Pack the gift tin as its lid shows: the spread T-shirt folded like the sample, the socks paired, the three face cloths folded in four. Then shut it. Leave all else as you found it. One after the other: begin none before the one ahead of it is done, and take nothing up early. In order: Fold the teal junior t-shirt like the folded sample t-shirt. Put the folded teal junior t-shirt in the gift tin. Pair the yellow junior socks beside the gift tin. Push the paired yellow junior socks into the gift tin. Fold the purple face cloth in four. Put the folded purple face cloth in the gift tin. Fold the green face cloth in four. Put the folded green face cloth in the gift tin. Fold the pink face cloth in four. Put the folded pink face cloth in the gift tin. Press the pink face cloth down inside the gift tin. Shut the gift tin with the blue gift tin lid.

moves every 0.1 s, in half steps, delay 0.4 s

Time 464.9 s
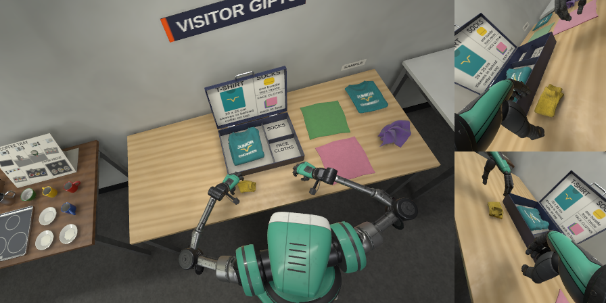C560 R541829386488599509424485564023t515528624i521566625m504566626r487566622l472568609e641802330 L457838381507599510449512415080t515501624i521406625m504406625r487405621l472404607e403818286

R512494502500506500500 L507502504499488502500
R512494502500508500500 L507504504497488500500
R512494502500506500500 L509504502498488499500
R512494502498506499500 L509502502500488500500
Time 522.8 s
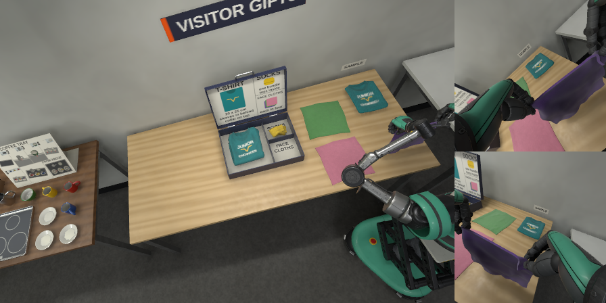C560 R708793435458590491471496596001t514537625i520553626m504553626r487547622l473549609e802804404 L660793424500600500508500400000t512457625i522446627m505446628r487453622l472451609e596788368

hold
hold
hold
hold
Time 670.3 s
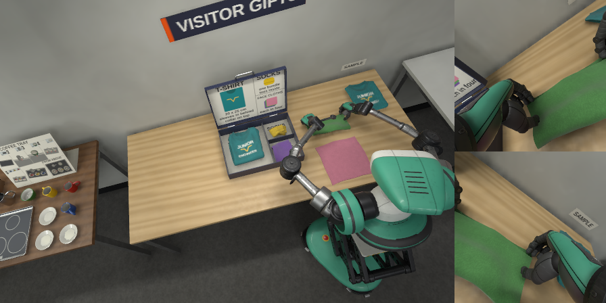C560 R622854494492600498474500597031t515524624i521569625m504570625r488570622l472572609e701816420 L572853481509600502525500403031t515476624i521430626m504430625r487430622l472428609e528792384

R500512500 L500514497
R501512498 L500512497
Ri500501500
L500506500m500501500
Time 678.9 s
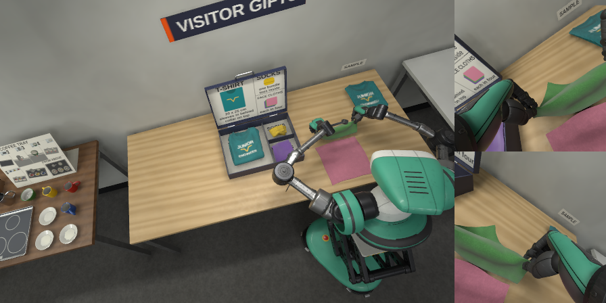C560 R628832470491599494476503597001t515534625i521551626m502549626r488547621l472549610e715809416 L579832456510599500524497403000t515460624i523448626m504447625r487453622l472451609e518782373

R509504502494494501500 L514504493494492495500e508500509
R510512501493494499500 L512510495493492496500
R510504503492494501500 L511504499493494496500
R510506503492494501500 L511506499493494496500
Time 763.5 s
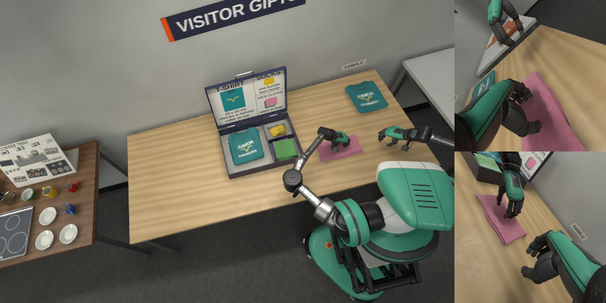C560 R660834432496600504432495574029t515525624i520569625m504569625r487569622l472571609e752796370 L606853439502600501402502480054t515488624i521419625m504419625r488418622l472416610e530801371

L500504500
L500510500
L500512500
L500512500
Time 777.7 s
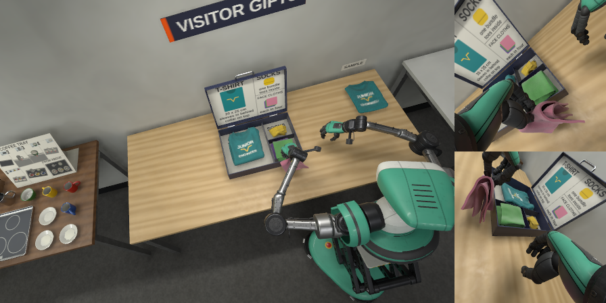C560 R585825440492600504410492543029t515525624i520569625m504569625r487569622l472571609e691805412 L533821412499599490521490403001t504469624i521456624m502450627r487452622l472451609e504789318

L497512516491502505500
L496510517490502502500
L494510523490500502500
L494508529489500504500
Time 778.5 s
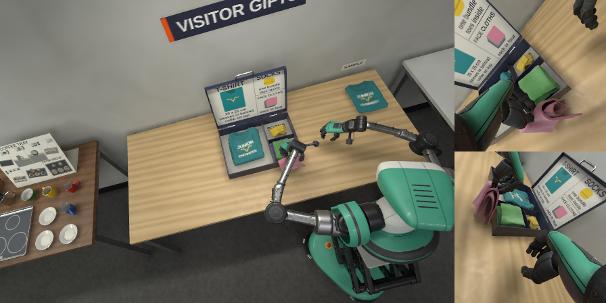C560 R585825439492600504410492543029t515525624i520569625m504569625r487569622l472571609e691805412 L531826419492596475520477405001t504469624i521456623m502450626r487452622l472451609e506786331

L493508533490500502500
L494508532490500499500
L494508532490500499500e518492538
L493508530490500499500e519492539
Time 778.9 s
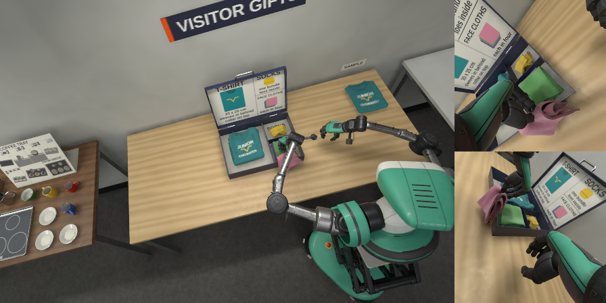C560 R585825440492600504410492543029t515525624i520569625m504569625r487569622l472571609e691805412 L529828426490594467519469407001t504469625i521456623m502450626r487452622l472451609e509786340

L493508530490500499500e520494538
L494510529490500499500
L495508527491500498500
L495508522493498499500
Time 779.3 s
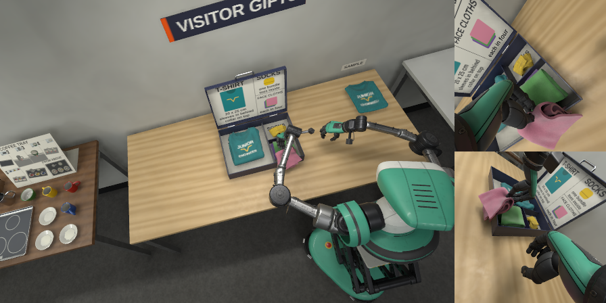C560 R585825440492600504410492543029t515525624i520569625m504569625r487569622l472571609e691805412 L528830432491591460519462409001t504470625i521456623m502450626r487453622l472451609e513785349

L497504516496498499500t514461484
L498504512497500500500
hold
hold
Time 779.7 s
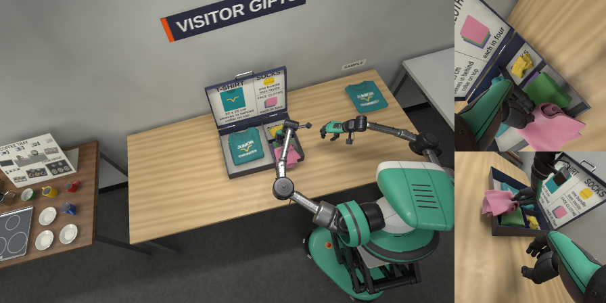C560 R585825440492600504410492543029t515525624i520569625m504569625r487569622l472571609e691805412 L527832438492588454519456412001t504470625i521456623m502450626r487453621l472451609e517784357

hold
hold
hold
hold
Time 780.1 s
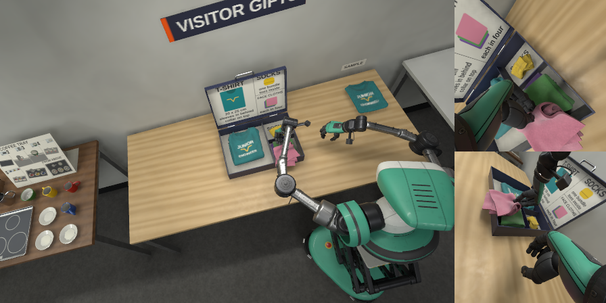C560 R585825440492600504410492543029t515525624i520569625m504569625r487569622l472571609e691805412 L527833439492588452519454413001t504470625i521456623m502450626r487453621l472451609e518785359

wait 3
L501496496
L502494488504500498500
L504490483507500498500
L505488475510500498500
L506484471513498497500
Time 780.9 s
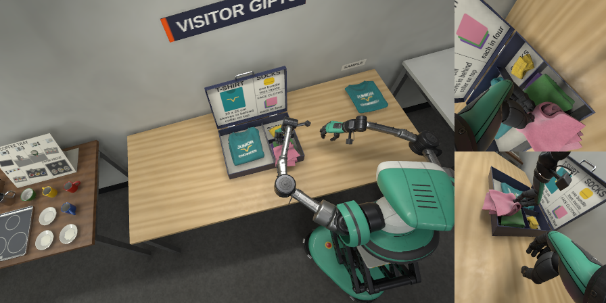C560 R585825440492600504410492543029t515525624i520569625m504569625r487569622l472571609e691805412 L527832439492588453519455413001t504470625i521456623m502450626r487453621l472451609e518785358

L507484470515498497500
L508484468514500496500
L508484465514500496500
L508484465514498496500
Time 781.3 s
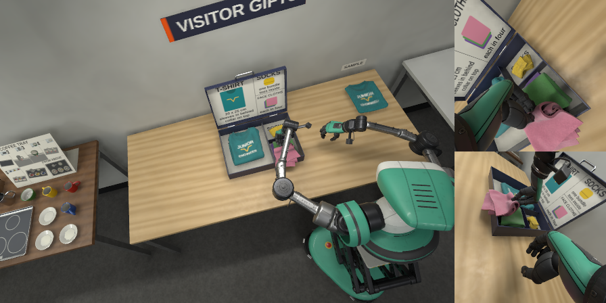C560 R585825440492600504410492543029t515525624i520569625m504569625r487569622l472571609e691805412 L527831436493590458518460410001t504470625i521456623m502450626r487453621l472451609e514785351

L508484465514498496500
L508484465513498497500
L508484465513498497500
L509484464514498496500
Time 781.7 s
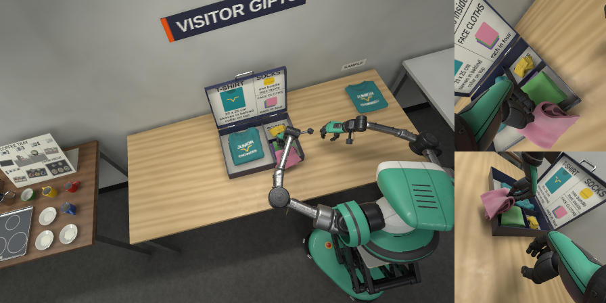C560 R585825440492600504410492543029t515525624i520569625m504569625r487569622l472571609e691805412 L529827429496595468518470406001t504469624i521456623m502450626r487453621l472451609e509786341

L508486462514496496500
L508486462513496497500
L508484462513498497500
L508486465511498496500
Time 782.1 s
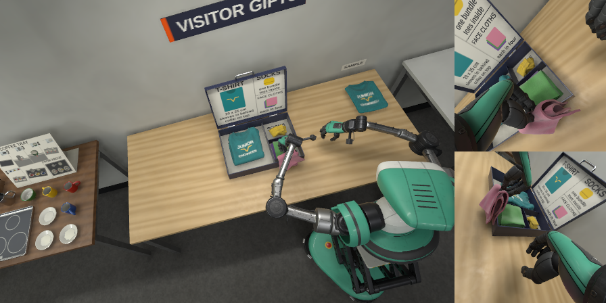C560 R585825440492600504410492543029t515525624i520569625m504569625r487569622l472571609e691805412 L531824422498598478519479404001t504469624i521456623m502450627r487453621l472451609e506787330

L507488472510498498500
L507492480507498498500
L504494485504500498500
L502496491
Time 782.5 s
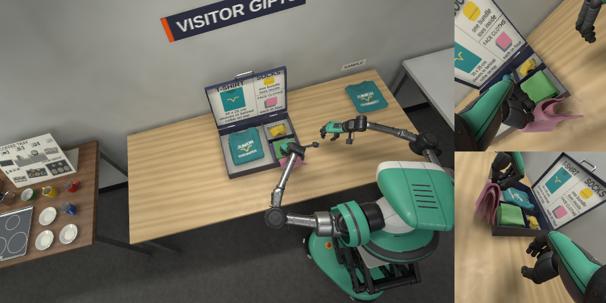C560 R585825440492600504410492543029t515525624i520569625m504569625r487569622l472571609e691805412 L533821415500599488521488403001t504469624i521456623m501450627r487452622l472451609e504788319

hold
hold
hold
Li499507497r500497500l500497500
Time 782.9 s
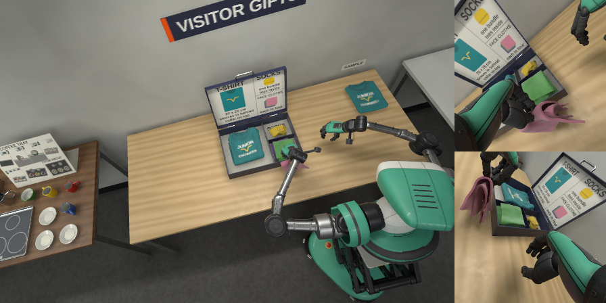C560 R585825440492600504410492543029t515525624i520569625m504569625r487569622l472571609e691805412 L534820411501600493522493403001t504469624i521456624m501449627r487452622l472451609e504789315

Li499494502r501494500l499495500
Li499494502r501494500l499495500
Li499494502r501494500l499494500
Li499494501r500494500l499493501
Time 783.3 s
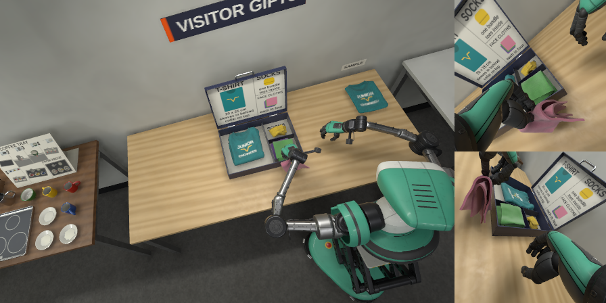C560 R585825440492600504410492543029t515525624i520569625m504569625r487569622l472571609e691805412 L534820411501600493521493403001t504469624i521456624m501449627r487452622l472451609e504789315

Li499494501m504515493r500494500l499492501
Li499494501r500494500l499491501
Li500494501r500493500l500492500
Li500494501r500492500l501492500
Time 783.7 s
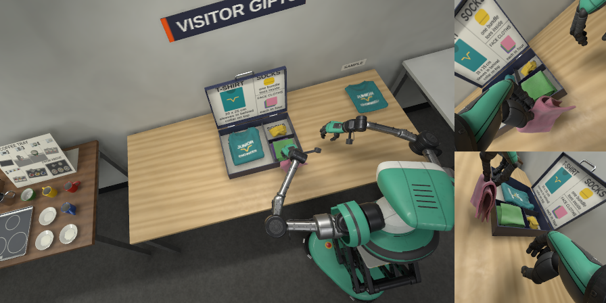C560 R585825440492600504410492543029t515525624i520569625m504569625r487569622l472571609e691805412 L534820411502600493521493403003t507463624i522443627m501447628r488446621l471444609e504789315

Li501494501r500492501l501492500
Li501494500l502494500
Li501494500
Li500494500
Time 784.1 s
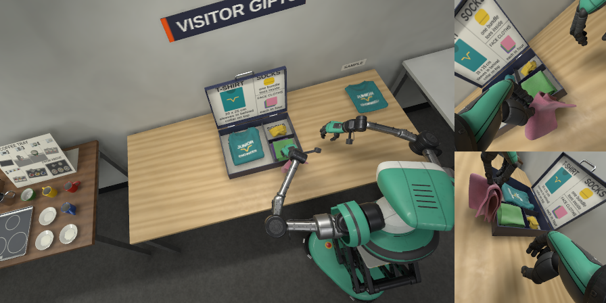C560 R585825440492600504410492543029t515525624i520569625m504569625r487569622l472571609e691805412 L534820411502600493521493403000t515453621i520434629m501446629r487438621l470434610e504789315

Li500494500
Li500494500
Li501494499
hold
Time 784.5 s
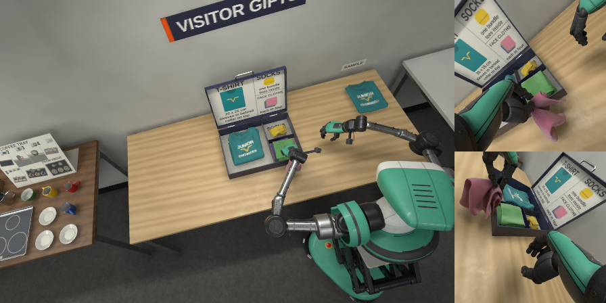C560 R585825440492600504410492543029t515525624i520569625m504569625r487569622l472571609e691805412 L534820411502600493521493403000t520444617i521424629m502453626r488432622l472427610e504789315

hold
L500500500502500501500t500498499i500496500
hold
Li500497500
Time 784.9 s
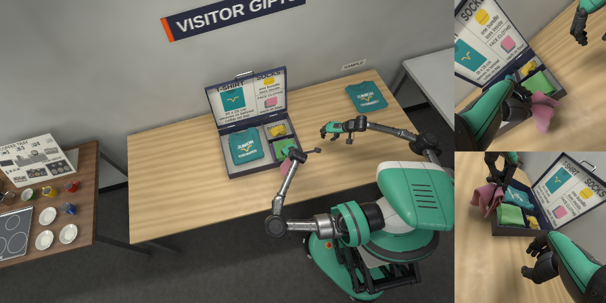C560 R585825440492600504410492543029t515525624i520569625m504569625r487569622l472571609e691805412 L534820411502600493521493403000t518433610i522417629m505462621r488432622l473427610e504789315

Li500502500
hold
Li500499500
hold
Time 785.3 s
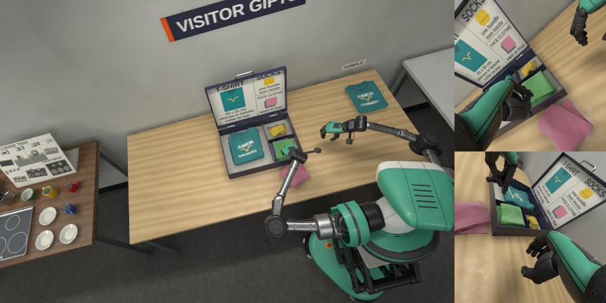C560 R585825440492600504410492543029t515525624i520569625m504569625r487569622l472571609e691805412 L534820411501600493521493403000t518431609i522413629m505462621r488432622l473427610e504789315

hold
L497502497500498500500t499510506i500508500m499492502r500501500l500504500
L497506495500496500500t497542515i499513498m498470506r500496500l500499500
L494510492501494498500i499510497m498472505
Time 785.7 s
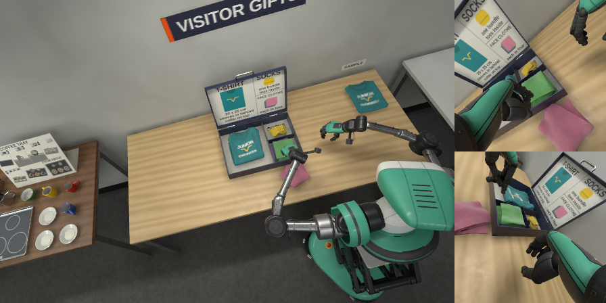C560 R585825440492600504410492543029t515525624i520569625m504569625r487569622l472571609e691805412 L534820411501600493521493403000t518431610i522415629m505462621r488432622l473427610e504789315

L492514488501492498500t498533508m500478502
L490518487500490500500t499515501i500503498m501490499
L487520487502488501500t500507500
L489520488502488501500t500503500
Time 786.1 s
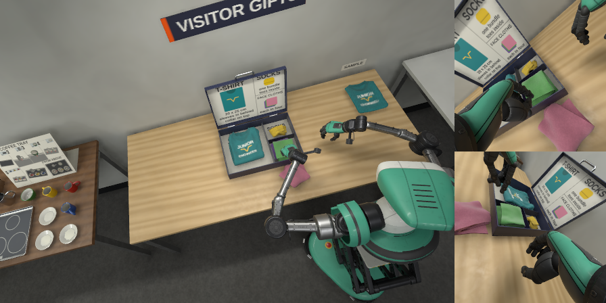C560 R585825440492600504410492543029t515525624i520569625m504569625r487569622l472571609e691805412 L533821410501600494523493403005t516454621i521425628m503444625r488430622l473428610e504789313

L490520487502490501500
L490522487500490500500
L489522488500488500500
L489522488502488501500
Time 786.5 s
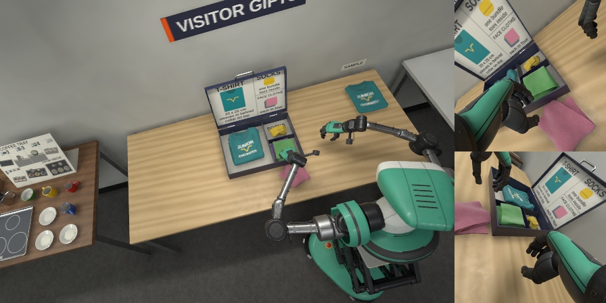C560 R585825440492600504410492543029t515525624i520569625m504569625r487569622l472571609e691805412 L531825408502600495531494405033t515477624i521429625m504429625r488428622l473426610e505790309

L492524488502490501500
L492524488500490500500
L491522489500488500500
L491524489502488501500
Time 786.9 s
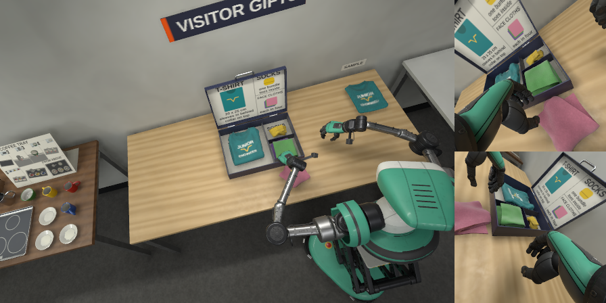C560 R585825440492600504410492543029t515525624i520569625m504569625r487569622l472571609e691805412 L529829405502600495539495408034t515478624i521429625m504428625r488428622l473426610e505791306

L492526491502488501500
L493526489500490500500
L493524489500490500500
L492524491502488501500
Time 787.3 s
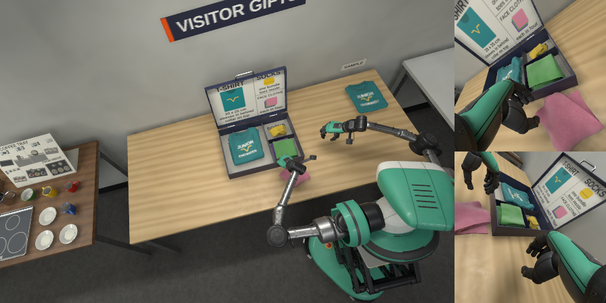C560 R585825440492600504410492543029t515525624i520569625m504569625r487569622l472571609e691805412 L527835403502600496546496411034t515478624i521429625m504428625r488428622l473426610e505792303

L494526492502488501500
L494524492500490500500
L495520493500492500500
L497514495500494500500
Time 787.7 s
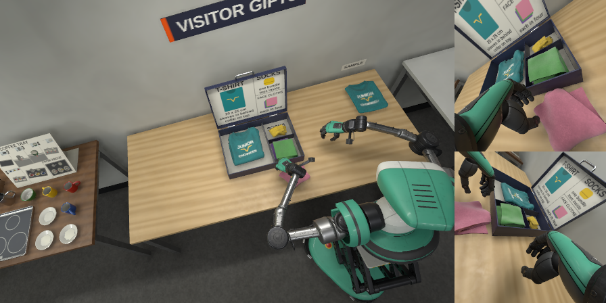C560 R585825440492600504410492543029t515525624i520569625m504569625r487569622l472571609e691805412 L525840401501600497553497415034t515478624i521429625m504428625r488428622l473426610e506792301

L498510496500496500500
hold
hold
L500500500
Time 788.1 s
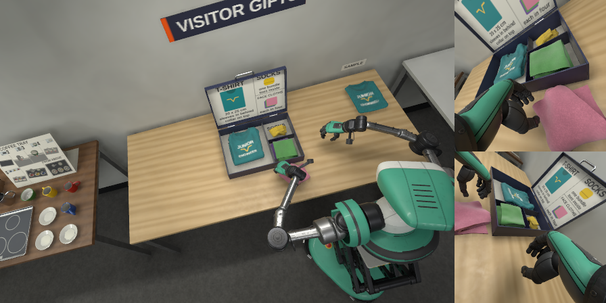C560 R585825440492600504410492543029t515525624i520569625m504569625r487569622l472571609e691805412 L524845399501600497559497419034t515478624i521429625m504428625r488428622l473426610e506792301

hold
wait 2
L500502500
L498506499500502500500
L498512499500504500500
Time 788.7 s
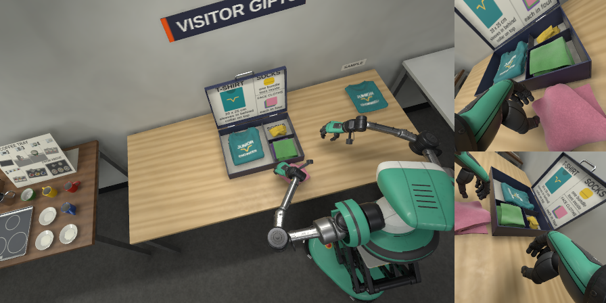C560 R585825440492600504410492543029t515525624i520569625m504569625r487569622l472571609e691805412 L524846399501600497560497420034t515478624i521429625m504428625r488428622l473426610e506792301

L498516499500506500500
L498518499500506500500
L498520499501508498500
L498518499
L498516499500506500500
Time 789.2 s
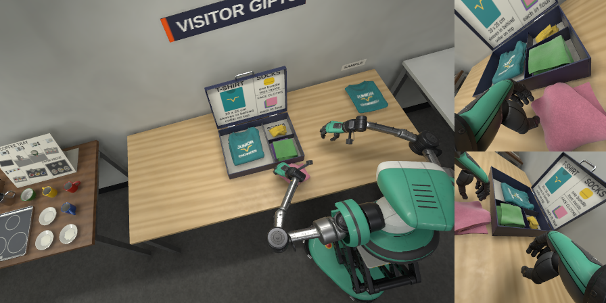C560 R585825440492600504410492543029t515525624i520569625m504569625r487569622l472571609e691805412 L523849399501600497558497418034t515478624i521429625m504428625r488428622l473426610e506792300

L500512500
L501508498
L501502498502502501500
hold
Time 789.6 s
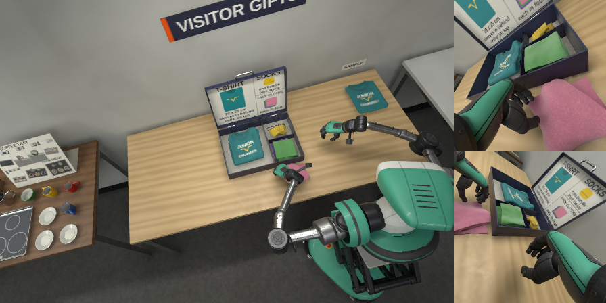C560 R585825440492600504410492543029t515525624i520569625m504569625r487569622l472571609e691805412 L523852399502600497554497416034t515478624i521429625m504428625r488428622l473426610e506793299

L500498500500500500500
hold
hold
L500504500
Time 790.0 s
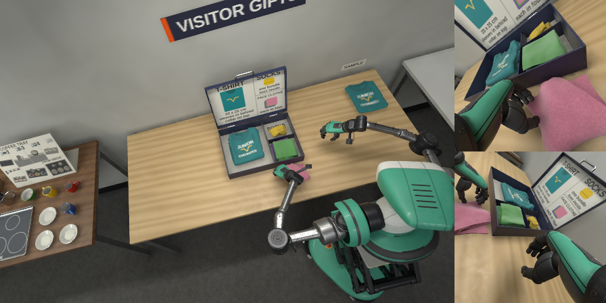C560 R585825440492600504410492543029t515525624i520569625m504569625r487569622l472571609e691805412 L523854399501600498552498415034t515478624i521429625m504428625r488428622l473426610e506793299

L500510500
L500512500
L500512500
L501512498
